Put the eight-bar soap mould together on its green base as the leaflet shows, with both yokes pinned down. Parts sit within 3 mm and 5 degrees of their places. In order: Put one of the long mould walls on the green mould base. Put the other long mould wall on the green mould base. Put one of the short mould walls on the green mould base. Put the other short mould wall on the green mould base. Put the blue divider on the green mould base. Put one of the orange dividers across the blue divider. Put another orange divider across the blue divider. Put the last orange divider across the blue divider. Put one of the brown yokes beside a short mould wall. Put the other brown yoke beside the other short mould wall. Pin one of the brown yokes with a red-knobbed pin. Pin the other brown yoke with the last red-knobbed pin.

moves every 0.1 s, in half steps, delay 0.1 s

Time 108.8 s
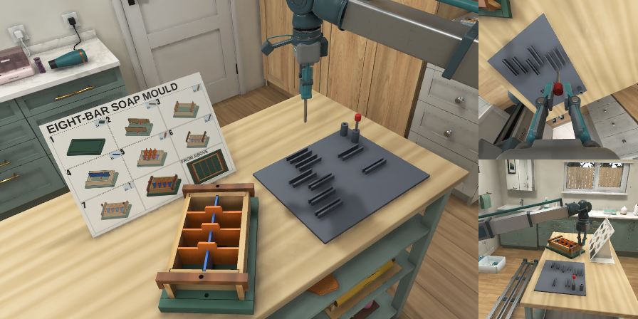C538 R528605443500600500497500600016e547553427

R388500417
R388500417
R387500416
R387500416
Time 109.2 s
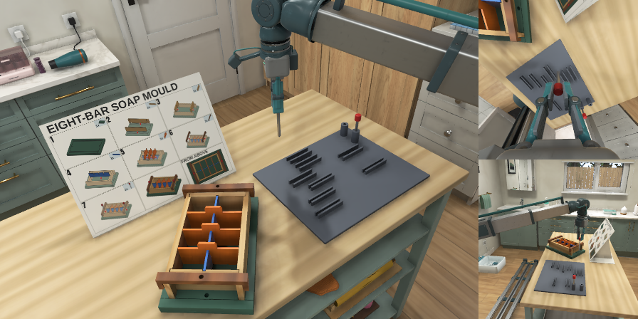C538 R510605429500600500497500600016e530553415

R387502416
R387502416
R385506416
R388510417
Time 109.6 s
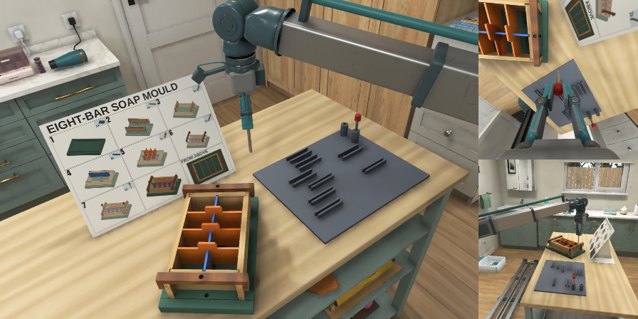C538 R491605415500600500497500600016e512553403

R398520425
R413528436
R440536456
R465538475
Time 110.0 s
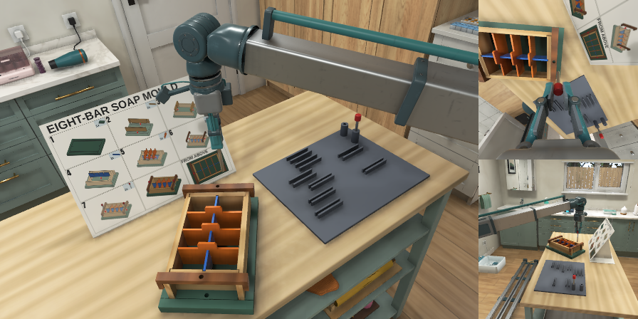C538 R475609404500600500497500600016e498556394

R486530489
hold
R499506498
hold
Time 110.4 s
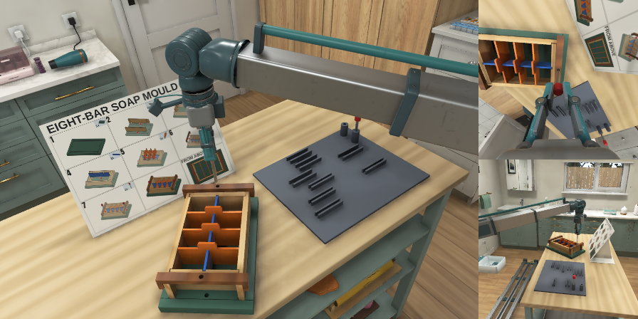C538 R474613402500600500497500600016e496560393

hold
R500510500
R502520499
R502526499
R502528499
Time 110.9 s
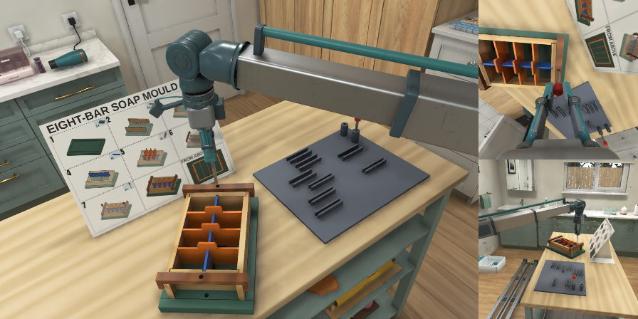C538 R474615402500600500497500600016e497562393

R500536500
R500544500
R500554500
R500556500
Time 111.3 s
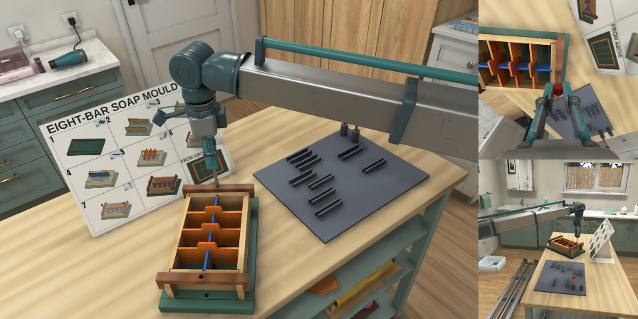C538 R474621402500600500497500600016e497568392

R500556500
R500554500
R500548500
R500538500
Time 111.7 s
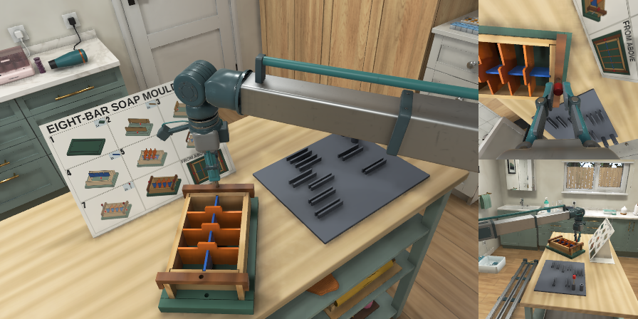C538 R474631402500600500497500600016e497576392

R500530500
R500526500
hold
R500508500
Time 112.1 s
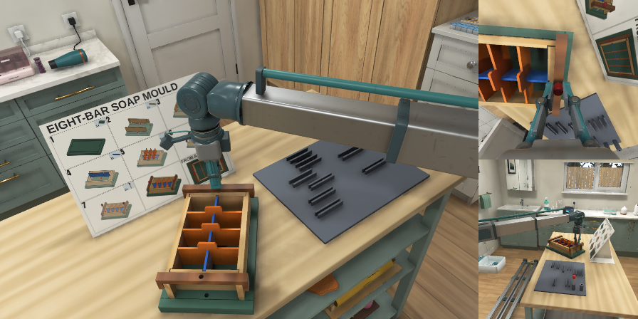C538 R474636402500600500497500600016e497580392

hold
hold
R500504500500500500513
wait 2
R500502500
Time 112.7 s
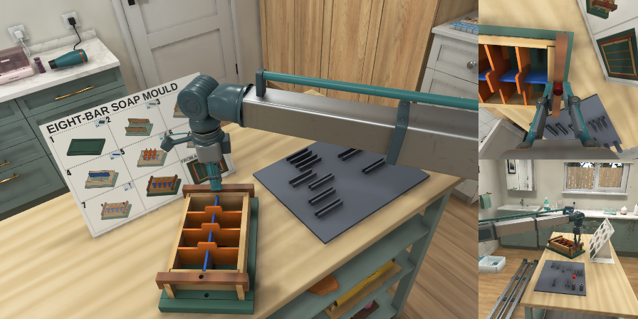C538 R474636402500600500497500600020e497581392

hold
hold
hold
hold
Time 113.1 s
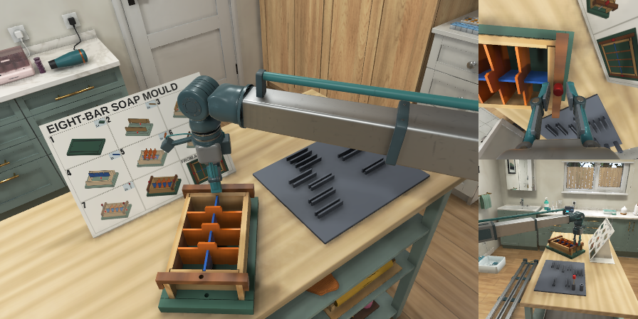C538 R474636402500600500497500600029e497581392

R500476500
R505450502
R526424516
R553416530500500500504
R579428548
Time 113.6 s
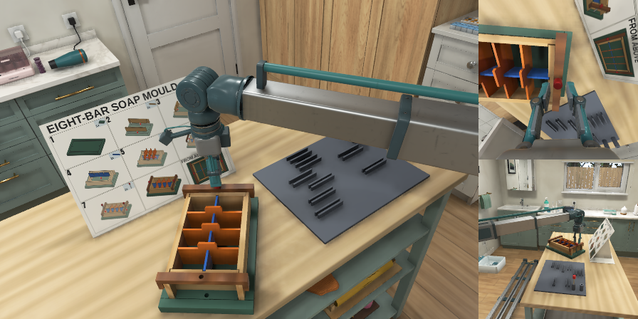C538 R476628403500600500497500600029e500572394

R598448558
R610468564
R614482568
R617490569
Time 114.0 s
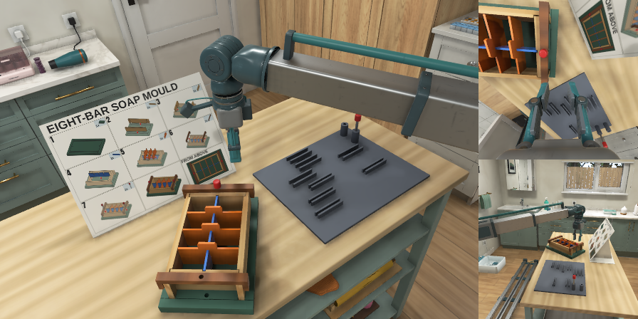C538 R492619413499600500497500600033e516565403

R617496569
R617498569
R617500569
R617500569
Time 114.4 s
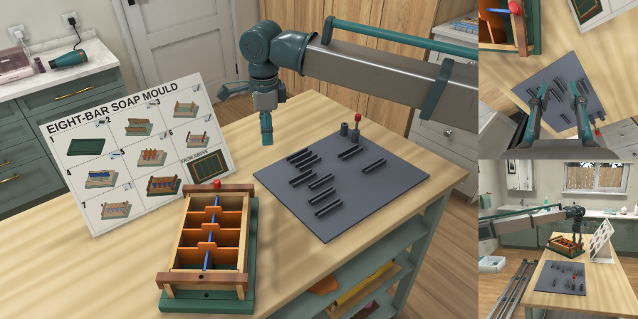C538 R511619425499600500497500600033e535565412

R617500569
R617500569
R617500569
R617500569
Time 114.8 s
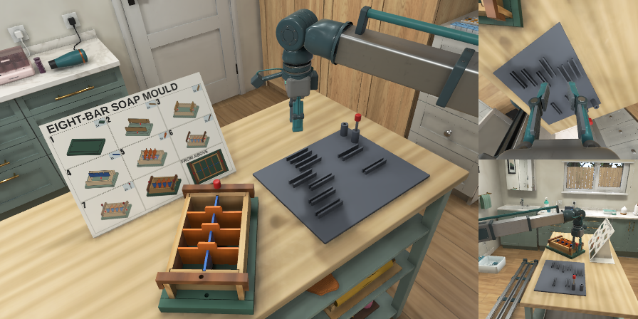C538 R531619436499600500497500600033e553565422

R617500569
R617500569
R617502569
R617508569
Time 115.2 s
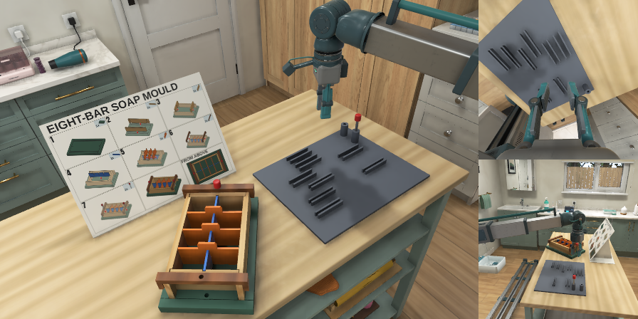C538 R550619448499600500497500600033e570565432

R614512568
R604522562
R588530552
R560540535
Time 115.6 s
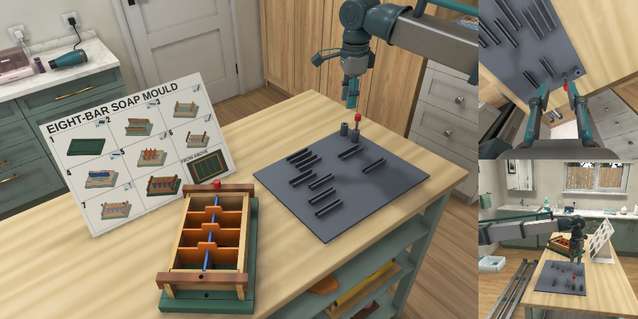C538 R569621459499600500497500600033e586568441

R532542520
R513532507
hold
hold
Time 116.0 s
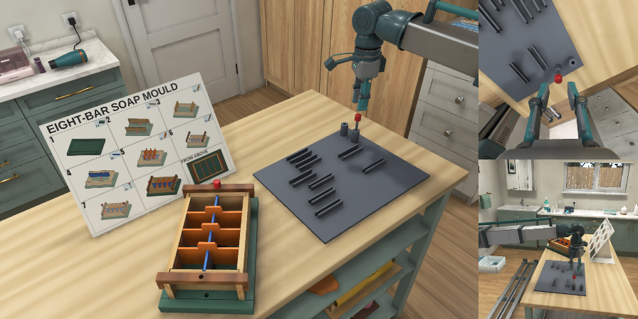C538 R574627462499600500497500600033e590573443

hold
R500516500
R500534500
R500546500
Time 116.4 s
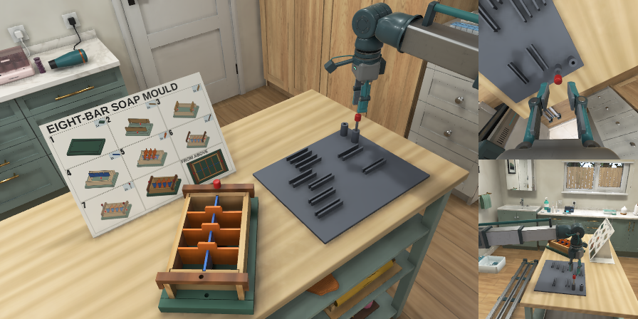C538 R575629462499600500497500600033e590575442

R500548500
R500538500
R500526500
R500514500
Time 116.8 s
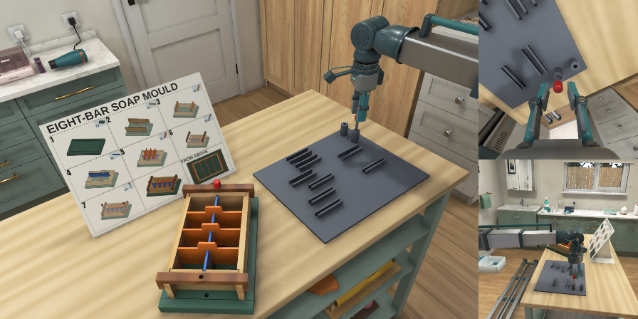C538 R575636463499600500497500600033e590581442

hold
hold
R500500500499500498467
hold
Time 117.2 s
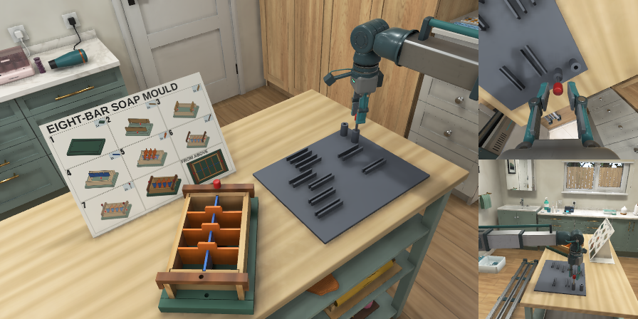C538 R575637463500600500497500600033e590581442

hold
hold
hold
hold
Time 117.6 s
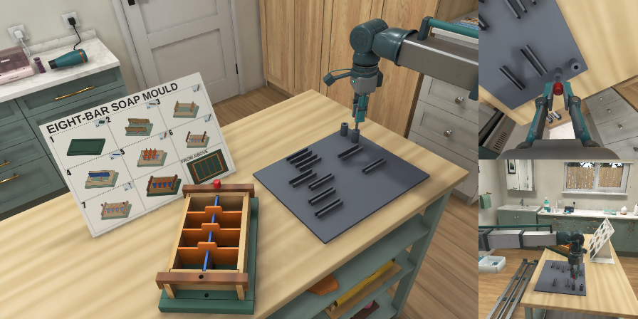C538 R575637463500600500497500600016e589581443

hold
hold
R500474500
R499446498
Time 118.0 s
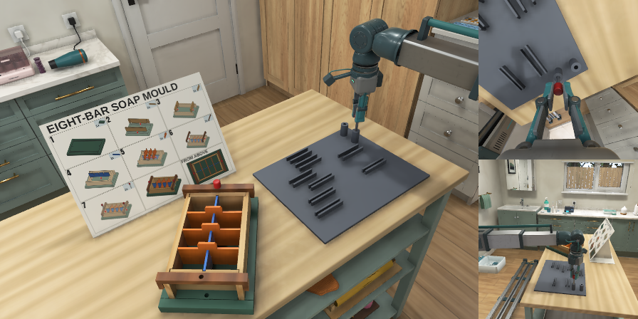C538 R575636463500600500497500600016e589581443

R496408496
R490382489
R475374472
R459382453500500500500
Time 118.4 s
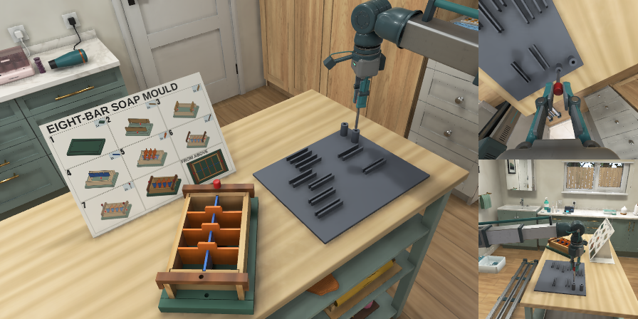C538 R573619461500600500497500600016e588566441

R438406430
R422430411
R414456400
R409474393
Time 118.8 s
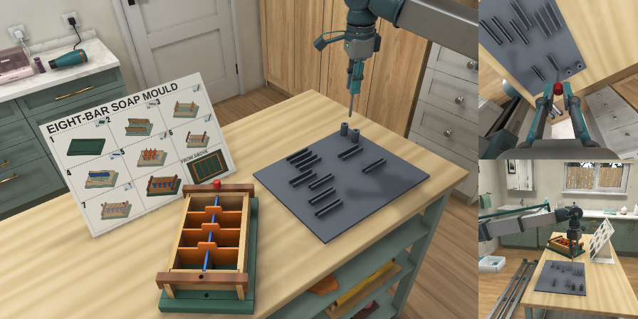C538 R562606448500600500497500600016e578554430

R406488392
R404494391
R404498391
R406500391
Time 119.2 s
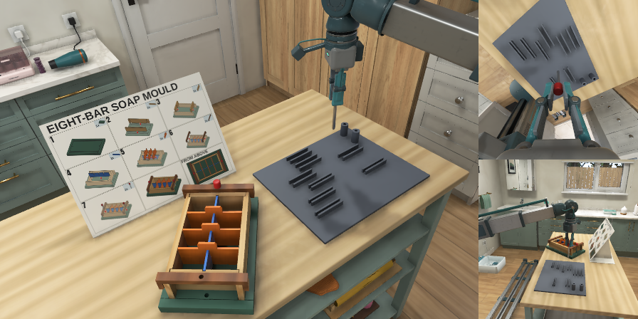C538 R546604430501600500497500600016e564553414

R406500391
R406500391
R404500391
R405500393
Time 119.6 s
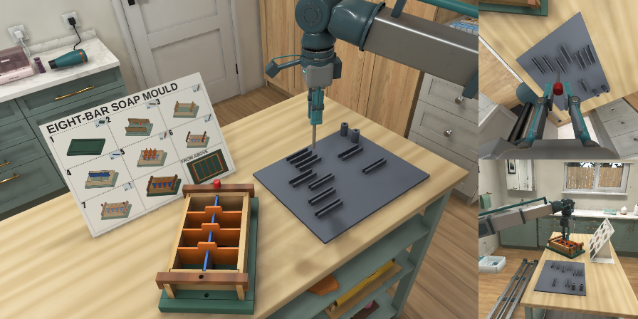C538 R530604411501600500497500600016e550553398

R406500392
R406500391
R406500391
R404500391
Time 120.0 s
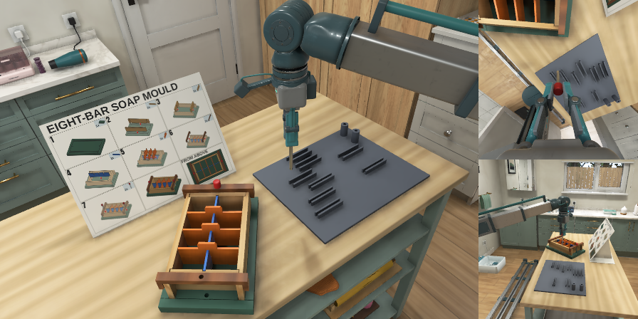C538 R514604393500600500497500600016e536553383

R406500391
R406500391
R406500391
R406500391
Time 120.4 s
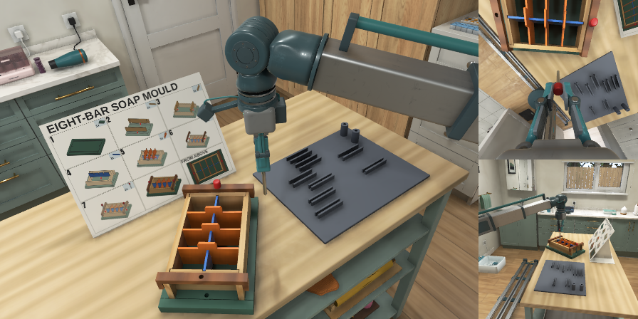C538 R499604375500600500497500600016e521552367

R406502391
R406502391
R404506391
R407512394
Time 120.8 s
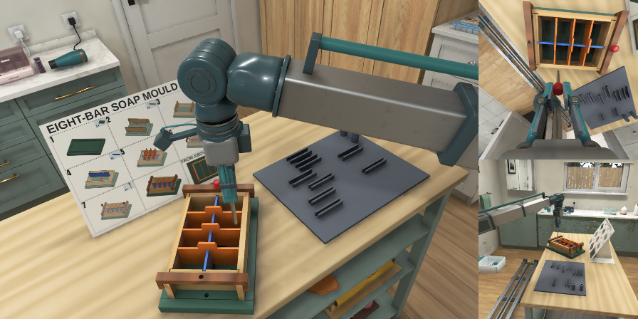C538 R483605357500600500497500600016e506553351

R416522403
R428532417
R453542445
R474544470500502500500
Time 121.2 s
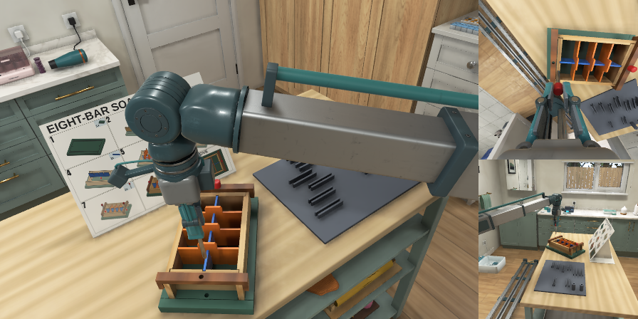C538 R470609343501600500497500600016e494557339

R492532488
hold
hold
hold
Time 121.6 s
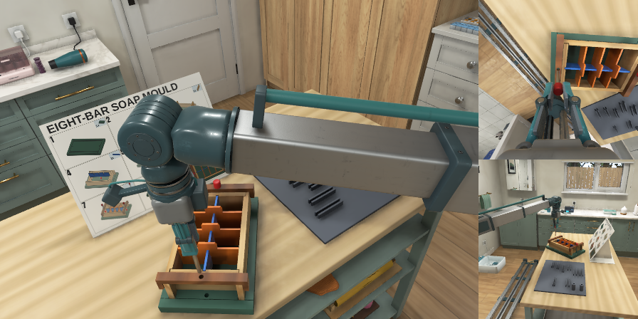C538 R469613341500600500498500600016e493560337

hold
R501510502
R501520502498500501500
R503526501
R502528499
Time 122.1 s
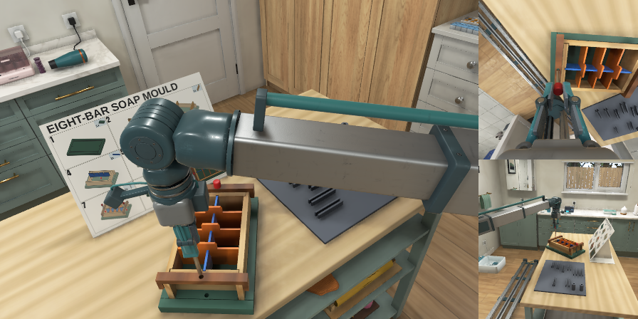C538 R469616341500600500498500600016e494563338

R502534499
R500544500
R500552500
R500558500
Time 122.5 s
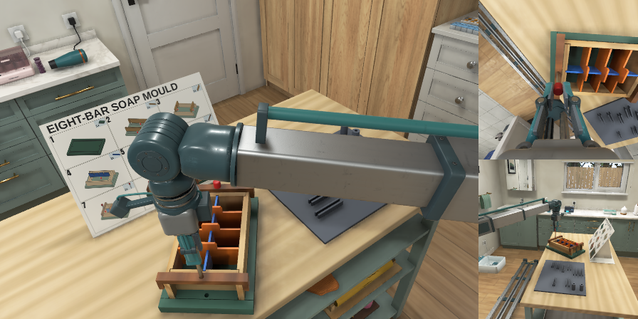C538 R469623341500600500498500600016e494568338

R500556500
R500554500
R500546500
R500538500
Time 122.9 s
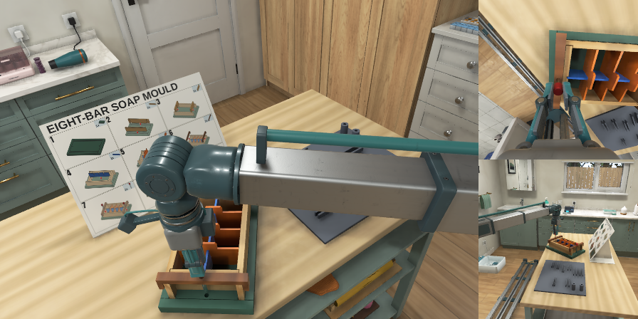C538 R469632341500600500498500600016e494577338

R500530500
R500526500
hold
hold
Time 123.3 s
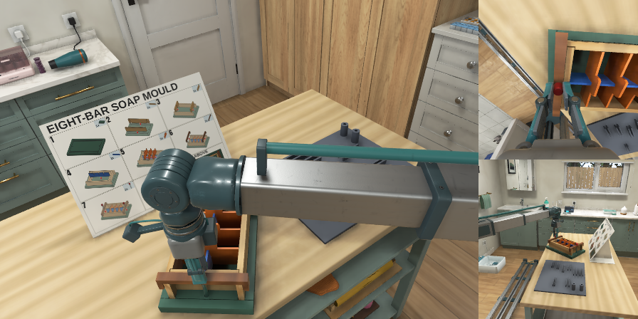C538 R469636341500600500498500600016e494581338

hold
R500502500500498500513
hold
hold
R500500500
